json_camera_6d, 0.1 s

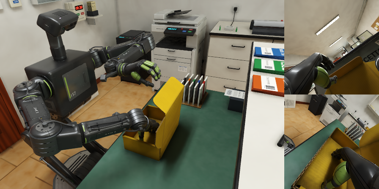R 21 199 911, 6 84 53, 41 -51 76, 91, tips 15 -6 124, 21 99 125, 4 100 125, -13 100 122, -28 99 105. L 46 -55 808, 77 63 -14, -39 62 68, 26, tips 15 -27 124, 21 -68 126, 4 -68 125, -12 -68 122, -27 -70 109. Base. Camera 1460, -5 -85 -52
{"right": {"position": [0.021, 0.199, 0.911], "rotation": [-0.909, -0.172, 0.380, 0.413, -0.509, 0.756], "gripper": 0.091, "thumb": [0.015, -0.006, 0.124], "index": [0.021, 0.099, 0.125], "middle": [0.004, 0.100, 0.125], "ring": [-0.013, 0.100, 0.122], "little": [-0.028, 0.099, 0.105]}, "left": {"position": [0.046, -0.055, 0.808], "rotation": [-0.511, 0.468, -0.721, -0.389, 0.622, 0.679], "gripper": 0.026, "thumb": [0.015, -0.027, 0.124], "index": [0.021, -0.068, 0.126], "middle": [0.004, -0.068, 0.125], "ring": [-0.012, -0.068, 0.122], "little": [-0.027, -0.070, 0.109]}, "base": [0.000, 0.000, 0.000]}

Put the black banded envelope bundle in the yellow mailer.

{"right": {"position": [0.019, 0.208, 0.914], "rotation": [-0.910, -0.181, 0.373, 0.412, -0.486, 0.771], "gripper": 0.076, "thumb": [0.015, -0.003, 0.124], "index": [0.021, 0.100, 0.125], "middle": [0.005, 0.092, 0.127], "ring": [-0.013, 0.100, 0.122], "little": [-0.028, 0.100, 0.105]}, "left": {"position": [0.049, -0.056, 0.817], "rotation": [-0.526, 0.464, -0.713, -0.402, 0.603, 0.689], "gripper": 0.027, "thumb": [0.015, -0.026, 0.124], "index": [0.021, -0.068, 0.126], "middle": [0.004, -0.068, 0.125], "ring": [-0.012, -0.068, 0.122], "little": [-0.028, -0.070, 0.109]}, "base": [0.000, 0.000, 0.000]}
